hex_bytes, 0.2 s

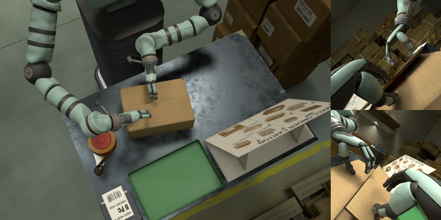R -72 1154 440, 32 89 33, 93 -36 8, 41, tips 13 17 103, 18 71 105, 4 70 105. L -26 1163 531, 13 76 -63, -15 64 75, 30, tips 13 -19 104, 17 -61 106, 3 -61 106. Base. Camera 2092, 2 93 37, 100 -2 0

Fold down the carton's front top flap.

7ED7BB8207998308115068107D0808800800800800800800800800800800800800639800800800800800800800800800800800800
